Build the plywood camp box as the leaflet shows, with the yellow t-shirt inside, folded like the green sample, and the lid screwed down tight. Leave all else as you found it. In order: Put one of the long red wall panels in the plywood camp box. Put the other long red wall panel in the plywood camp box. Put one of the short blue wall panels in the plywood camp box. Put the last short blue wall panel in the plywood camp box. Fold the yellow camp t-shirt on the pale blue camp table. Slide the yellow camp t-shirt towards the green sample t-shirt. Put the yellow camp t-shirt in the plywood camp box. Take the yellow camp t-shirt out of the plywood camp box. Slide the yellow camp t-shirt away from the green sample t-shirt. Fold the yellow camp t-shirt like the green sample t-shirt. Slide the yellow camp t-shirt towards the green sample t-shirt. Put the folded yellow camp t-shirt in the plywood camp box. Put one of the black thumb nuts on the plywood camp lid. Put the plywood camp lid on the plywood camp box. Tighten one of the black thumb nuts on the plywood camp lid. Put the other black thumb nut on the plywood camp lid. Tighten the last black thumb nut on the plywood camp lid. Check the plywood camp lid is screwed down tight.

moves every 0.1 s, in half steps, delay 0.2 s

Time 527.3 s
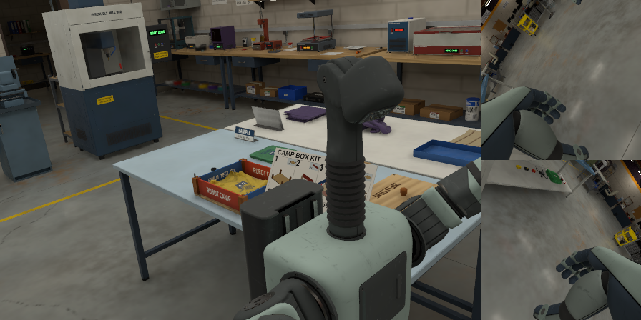C520 R596662291500600500578500438052t513507604i518572605m504572605r489572602e513586318 L625662370500600500456500590053t512494605i518428605m503428606r489428602e640576442

B514496537
B517496544
B519496550
B521495555
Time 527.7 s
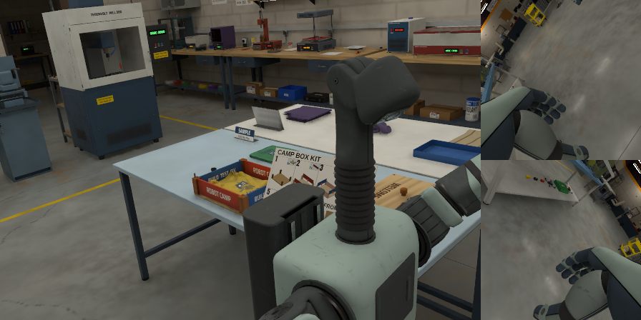C520 R612662293500600500584500446052t513507604i518572605m504572605r489572602e525586312 L633662374500600500447500585053t512494605i518428605m503428606r489428602e641576447

B522494560
B524494565
B526494569
B527494572
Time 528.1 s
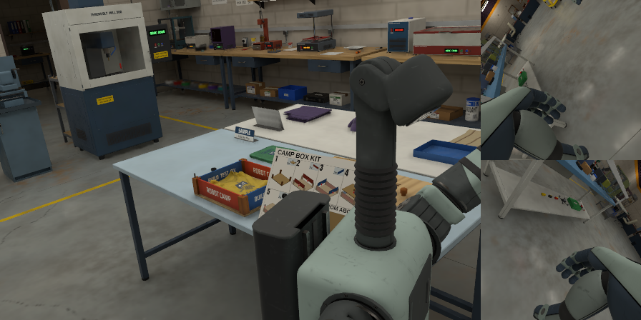C520 R639662301500600500592500461052t513507604i518572605m504572605r489572602e549586305 L646662384500600500433500574053t512494605i518428605m503428606r489428602e641576457

B528494576
B529494580
B530493581
B531493582
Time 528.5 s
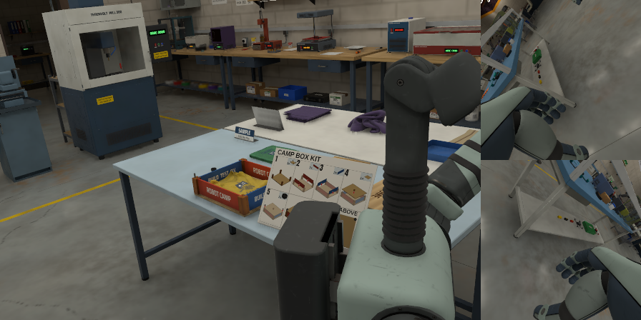C520 R672662318500600501598500483052t513507604i518572605m504572605r489572602e582586302 L659662401500600500418500558053t512494605i518428605m503428606r489428602e638576471

B532493585
B532493584
B531493584
B531494583
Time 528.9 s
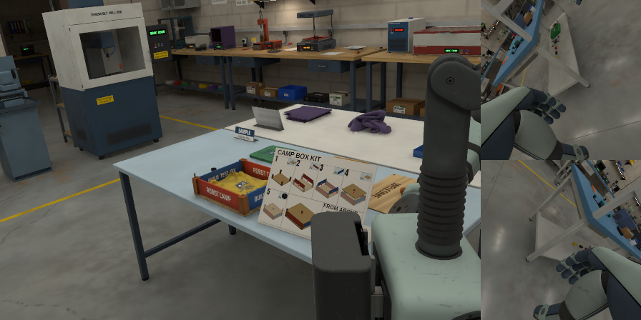C520 R703662346500600501600500508052t513507604i518572605m504572605r489572602e620586308 L670662423500600500406500535053t512494605i518428605m503428606r489428602e632576485

B530494582
B530493579
B529493576
B528494574
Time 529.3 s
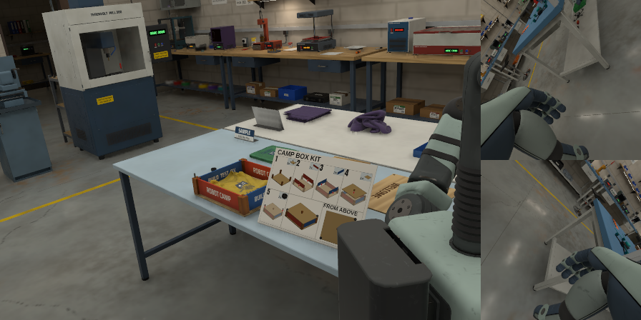C520 R726662380500600500595500532052t513507604i518572605m504572605r489572602e655586323 L675662447500600500401500511053t512494605i518428605m503428606r489428602e622576498

B526494570
B525494568
B523495563
B521495556
